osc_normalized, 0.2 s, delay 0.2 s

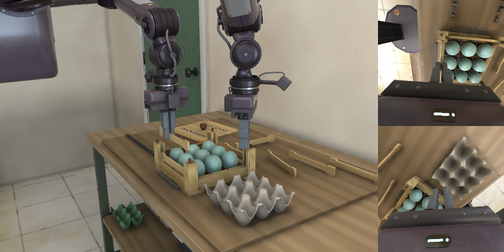R 496 -234 145, 0 0 -100, -74 -68 0, 12. L 396 -41 139, 0 0 -100, 100 -4 0, 5. Base. Camera -20 -838 416, 50 82 -28, 85 -52 -3

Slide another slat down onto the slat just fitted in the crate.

[0.000, 0.000, 0.000, 0.000, 0.000, 0.000, 0.78, 0.001, -0.001, -0.071, 0.000, 0.000, 0.000, 1.00, 0.000, 0.000, 0.000]
